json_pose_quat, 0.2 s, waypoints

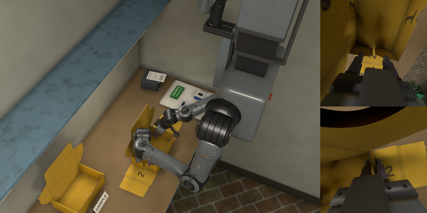R 422 -102 28, 40 -1 -92, -4 -100 0, 20. L 388 122 81, 0 0 -100, -100 -1 0, 58. Base. Camera -88 1005 1603, 27 -61 -74, -91 -42 2
{"right": {"position": [0.422, -0.102, 0.028], "rotation": [0.003, 0.978, -0.021, 0.205], "gripper": 0.020}, "left": {"position": [0.388, 0.122, 0.081], "rotation": [0.002, -0.709, 0.705, 0.000], "gripper": 0.058}, "base": [0.000, 0.000, 0.000]}

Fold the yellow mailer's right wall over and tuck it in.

{"right": {"position": [0.420, -0.105, 0.065], "rotation": [0.004, 0.979, -0.019, 0.202]}, "left": {"position": [0.385, 0.123, 0.078], "rotation": [0.005, -0.713, 0.702, -0.001]}}
